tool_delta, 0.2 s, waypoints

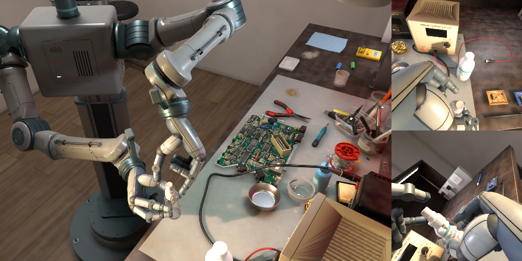R -54 588 447, 92 -1 -39, -39 5 -92, 24, tips 16 28 122, 24 66 123, 6 67 122, -8 28 64, -17 30 56. L -49 518 445, -45 74 -49, -89 -35 29, 22, tips 15 -19 122, 15 -76 123, 6 -36 87, -9 -32 78, -18 -32 70. Camera 694, 0 65 76, 100 0 0

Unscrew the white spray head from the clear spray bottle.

R500500500503500499485t504534484i497479494m500489496r499500499l501500501 L504503495500489515500t500500500i500500500m500499500r500500499l500500500
